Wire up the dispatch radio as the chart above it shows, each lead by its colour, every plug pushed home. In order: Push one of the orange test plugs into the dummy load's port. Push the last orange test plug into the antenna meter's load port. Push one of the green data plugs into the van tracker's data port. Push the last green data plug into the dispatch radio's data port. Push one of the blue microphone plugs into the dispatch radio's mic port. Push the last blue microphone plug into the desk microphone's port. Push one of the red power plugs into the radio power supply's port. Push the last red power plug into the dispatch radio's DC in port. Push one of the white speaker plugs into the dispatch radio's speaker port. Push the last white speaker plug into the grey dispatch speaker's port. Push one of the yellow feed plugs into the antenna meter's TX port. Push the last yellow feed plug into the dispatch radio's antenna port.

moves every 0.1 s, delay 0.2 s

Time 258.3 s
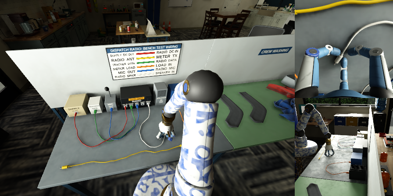C542 R530681355500600500407500536019t500482633i516509632m485509633e538548314 E490542

Rt500499500i496498500m501500500
Ri496498500
Ri496498500m499500499
Ri496498500
Ri496497500
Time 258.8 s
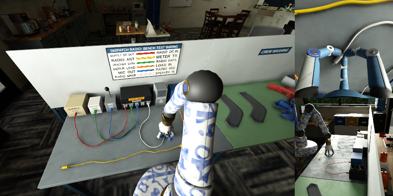C542 R530681355500600500407500536011t500484633i510506633m488507633e538548314 E490542

Ri496497500
Ri495497500
Ri495497500
Rt500501500i497499500
Rt500505498i496498496m505497497
